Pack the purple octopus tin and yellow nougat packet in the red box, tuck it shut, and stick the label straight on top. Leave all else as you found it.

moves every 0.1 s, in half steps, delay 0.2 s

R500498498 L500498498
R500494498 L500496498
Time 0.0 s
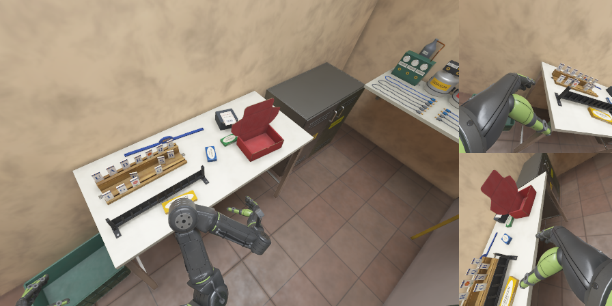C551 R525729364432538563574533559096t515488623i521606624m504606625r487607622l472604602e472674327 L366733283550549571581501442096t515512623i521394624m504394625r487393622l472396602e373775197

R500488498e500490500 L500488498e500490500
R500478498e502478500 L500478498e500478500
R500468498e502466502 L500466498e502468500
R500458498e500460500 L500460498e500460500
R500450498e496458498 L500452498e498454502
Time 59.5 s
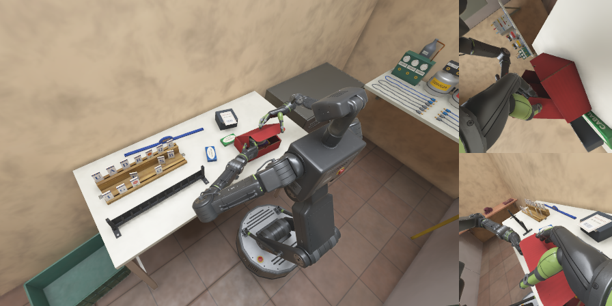C551 R572716471479553418403499523096t515487623i521606624m504606625r488607622l472604602e678711502 L542744462488520597401491490000t514464624i518449624m505451625r488448620l470450609e490709350

R507514493 L505498469t501510500i499491500m501484500r500489500l501488499
R506510492500502503500 L505496449498500499500t501523500i499476501m500474501r500478501l503471499
R504506495 L494492454492502497500t501531500i500470501m500465500r500467501l502471501
Rr499498500 L480488466489502495500t501522500i502477501r500473501l501475500
Rr498498500 L472484477489500492500i501483500l500484498
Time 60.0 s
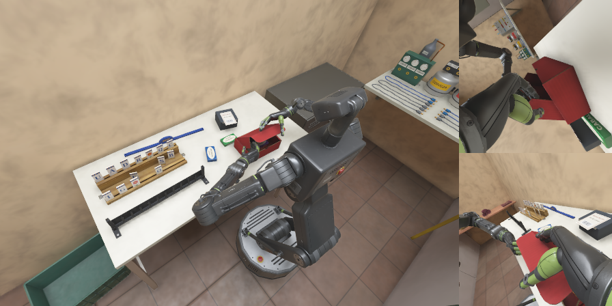C551 R573720469476553419404496526096t515487623i521606624m504606625r489608622l472604602e682713500 L542743453489523597401493490045t514485625i516427626m505425626r488426622l472424610e489701344

L472486477487500491500i502491499m500495499r500494500l501491498
Rr498498500 L471488479487500491500i503495500l501495498
L471488486485502487500i503498500
L469490495483504483500
Rr499498501 L468494507481504479500
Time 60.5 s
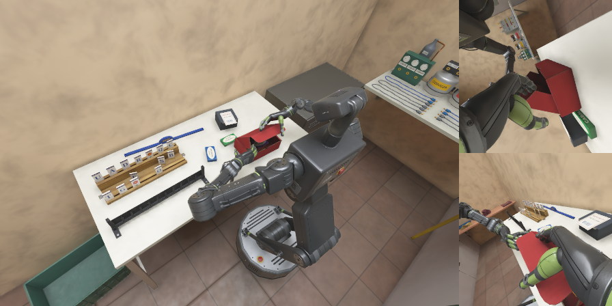C551 R573720470476553419404496526096t515487623i521606624m504606625r488607621l472604602e682713500 L535741448491534594400500491072t515497624i519410625m505410625r488410622l473408608e487687342

L468496521479506475500e491494523
Rr499497501 L470498535477504474500l500501500
Rr499497501 L471500543473502476500
L472498546471500479500l500500501
L473498547467498484500l500499500
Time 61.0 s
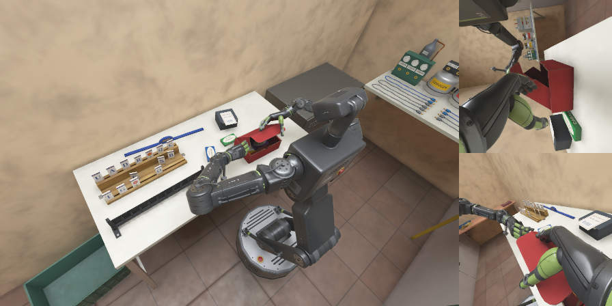C551 R573720470476553419404496526096t515487623i521606624m504606625r488607621l472604602e682713500 L526741453505552585402520493072t515497624i521410626m504410625r488410622l473408608e485683346

L476496550465496487500
Rr499498501 L480496552464494491500
L483496554465492494500
L489496559466490495500e500470586
L499498563465492497500e506474591
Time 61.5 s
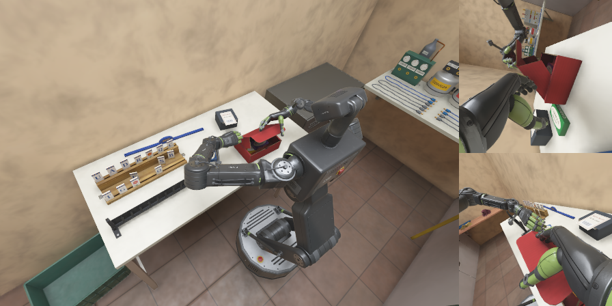C551 R573720470476553419404496526096t515487623i521606624m504606625r488607621l472604602e682713500 L518742468511577563406529481072t515497624i521410626m504410625r488410622l473409609e480674371

L512504568464492496500e514474607
Rr499497501 L527508572464492496500
L542510575466494495500
Rr499498501 L554518571465494494500e544494616
L563520563464494496500e552502609
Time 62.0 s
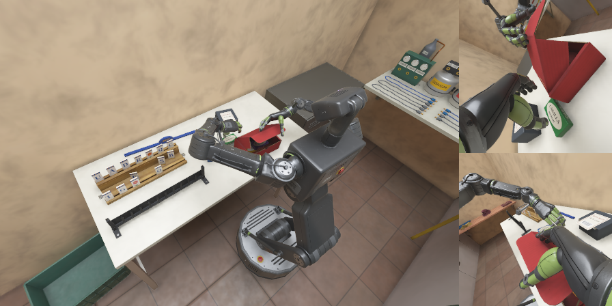C551 R573720470476553419404496526096t515487623i521606624m504606625r487607622l472604602e682712500 L521744484510592537409524467072t515497624i521410626m504410625r488410622l473410609e483668394

R502498497 L565520554465494497500e557504598
L560518543467492498500e556514587
L555520537465492497500e553528573
Rr499498500 L550518534465492497500e557532568
L546516526467494498500e555536560
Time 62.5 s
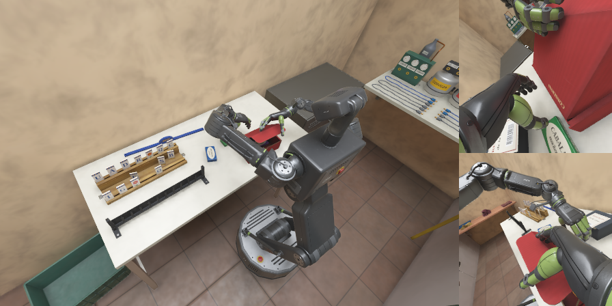C551 R573720470476553419404496526096t515487623i521606624m504606625r487607622l472604602e682712500 L538751500513599501412512454072t515497624i521410626m504410625r488410622l473410609e501670426

L543514519468494499500e554536551
L534514507474494501500e540534536
L522508494487496501500
L508502486
L500498490
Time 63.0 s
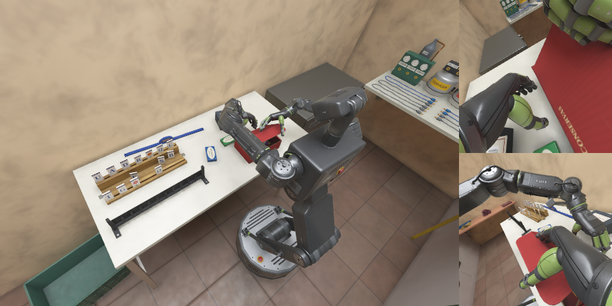C551 R573720470476553419404496526096t515487623i521606624m504606625r487606622l472604602e682713500 L549755504514596477415500448072t515497624i521410626m504410625r488410622l473410609e512677437

hold
hold
Rr500499500
R500502500497502500500 L499498494
R496508505492504504500 L499498492500498500500e492510497
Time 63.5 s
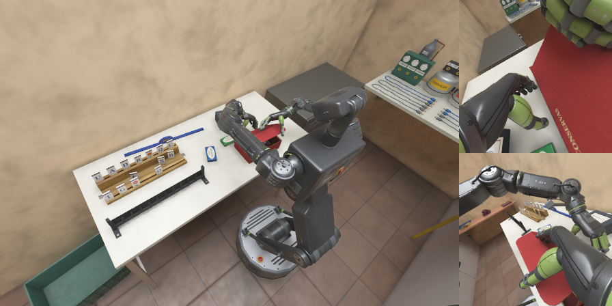C551 R573720470476553419404496526096t515487623i521606624m504606625r487606622l472604602e682713500 L549755503514596477415500447072t515497624i521410626m504410625r488410622l473410609e511677437

R497516510487508511500 L495498489e489508492
R501524513488516516500r500500501 L497500488500496500500e489504492
R502528514496518512500t499501500 L497500488500496500500e485508487
R495528514509512504500 L497500488500496500500
R486524512521502498500t497502501r498499500 L497500490
